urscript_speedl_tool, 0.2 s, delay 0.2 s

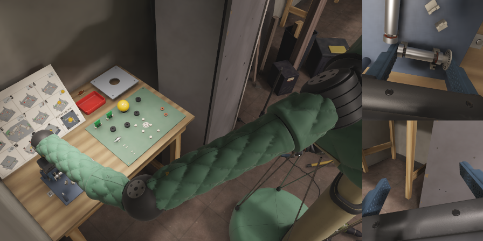R 548 1290 892, -97 14 17, 11 -34 93, 110. L -462 1091 601, 0 100 0, -66 0 -75, 74. Base. Camera 1983, 2 78 63, 100 -3 0

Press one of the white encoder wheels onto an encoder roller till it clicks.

speedl(in_tool([0.000, 0.000, 0.000, 0.00, 0.00, 0.00]), a=5) # right
rq_move(0) # right
speedl(in_tool([0.000, 0.000, 0.000, 0.00, 0.00, 0.00]), a=5) # left
rq_move(50) # left
set_base([0.000, 0.000, 0.00])
